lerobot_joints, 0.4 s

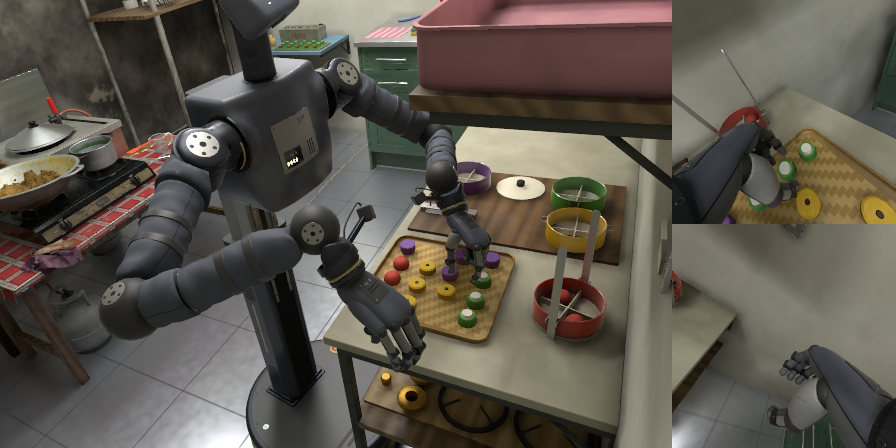R joints 54 62 -45 116 -126 81 -136, 539 -295 245, 0 0 -100, 100 0 0, 47, tips 15 16 124, 21 78 125, 4 79 125, -12 79 122, -28 81 109. L joints 37 41 -59 118 30 -65 62, 483 73 93, -4 -29 -96, -99 17 -1, 25, tips 14 -19 124, 15 -75 125, 7 -43 74, -10 -40 66, -22 -39 60. Torso joints 779. Base. Camera 858 -731 833, -56 62 -55, 79 60 -14
{"right_j1.pos": 53.7, "right_j2.pos": 61.9, "right_j3.pos": -45.4, "right_j4.pos": 115.9, "right_j5.pos": -125.9, "right_j6.pos": 80.7, "right_j7.pos": -135.9, "right_grip.pos": 49, "right_thumb_x.pos": 15.2, "right_thumb_y.pos": 15.9, "right_thumb_z.pos": 124.1, "right_index_x.pos": 21.0, "right_index_y.pos": 78.0, "right_index_z.pos": 125.2, "right_middle_x.pos": 4.0, "right_middle_y.pos": 78.6, "right_middle_z.pos": 125.1, "right_ring_x.pos": -12.4, "right_ring_y.pos": 79.2, "right_ring_z.pos": 121.7, "right_little_x.pos": -27.5, "right_little_y.pos": 80.7, "right_little_z.pos": 109.4, "left_j1.pos": 36.9, "left_j2.pos": 40.7, "left_j3.pos": -58.7, "left_j4.pos": 117.6, "left_j5.pos": 30.4, "left_j6.pos": -65.1, "left_j7.pos": 61.5, "left_grip.pos": 26, "left_thumb_x.pos": 14.5, "left_thumb_y.pos": -18.9, "left_thumb_z.pos": 124.2, "left_index_x.pos": 14.7, "left_index_y.pos": -75.1, "left_index_z.pos": 125.0, "left_middle_x.pos": 6.5, "left_middle_y.pos": -43.2, "left_middle_z.pos": 74.2, "left_ring_x.pos": -9.6, "left_ring_y.pos": -40.0, "left_ring_z.pos": 65.8, "left_little_x.pos": -21.7, "left_little_y.pos": -39.4, "left_little_z.pos": 59.6, "t1.pos": 779.2, "forward.pos": 0.0, "left.pos": 0.0, "turn_left.pos": 0.0}

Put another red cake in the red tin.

{"right_j1.pos": 53.7, "right_j2.pos": 61.9, "right_j3.pos": -45.4, "right_j4.pos": 115.9, "right_j5.pos": -125.9, "right_j6.pos": 80.7, "right_j7.pos": -135.9, "right_grip.pos": 50, "right_thumb_x.pos": 15.3, "right_thumb_y.pos": 15.6, "right_thumb_z.pos": 124.1, "right_index_x.pos": 21.0, "right_index_y.pos": 78.1, "right_index_z.pos": 125.2, "right_middle_x.pos": 4.1, "right_middle_y.pos": 78.6, "right_middle_z.pos": 124.9, "right_ring_x.pos": -12.5, "right_ring_y.pos": 79.0, "right_ring_z.pos": 121.7, "right_little_x.pos": -27.5, "right_little_y.pos": 80.6, "right_little_z.pos": 109.4, "left_j1.pos": 33.6, "left_j2.pos": 45.7, "left_j3.pos": -63.4, "left_j4.pos": 124.8, "left_j5.pos": 34.5, "left_j6.pos": -57.2, "left_j7.pos": 49.4, "left_grip.pos": 26, "left_thumb_x.pos": 14.4, "left_thumb_y.pos": -18.4, "left_thumb_z.pos": 124.2, "left_index_x.pos": 14.7, "left_index_y.pos": -75.1, "left_index_z.pos": 125.0, "left_middle_x.pos": 6.5, "left_middle_y.pos": -43.3, "left_middle_z.pos": 74.3, "left_ring_x.pos": -9.6, "left_ring_y.pos": -40.0, "left_ring_z.pos": 65.8, "left_little_x.pos": -21.6, "left_little_y.pos": -39.4, "left_little_z.pos": 59.7, "t1.pos": 779.2, "forward.pos": 0.0, "left.pos": 0.0, "turn_left.pos": 0.0}
